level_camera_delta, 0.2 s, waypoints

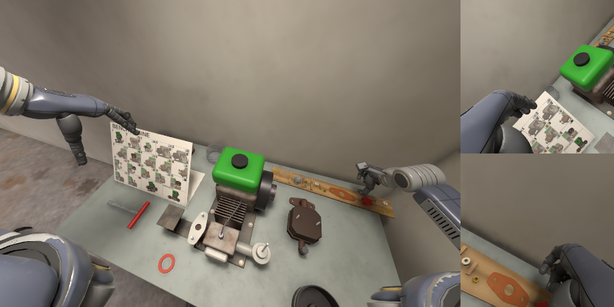R 520 541 330, 0 100 -1, 45 0 89, 35, tips 15 13 113, 15 82 116, 6 43 74, -10 40 66, -21 39 59. L -271 238 252, 0 100 0, -56 0 -83, 96, tips 15 12 123, 21 -106 124, 4 -106 125, -13 -107 122, -28 -104 102. Base. Head 5 47. Camera 675, 0 73 68, 100 0 0

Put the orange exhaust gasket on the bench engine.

R509547517501501500494t500506498i501493497m500500498r500500498l500500500 L500500500500500500500 B500500500
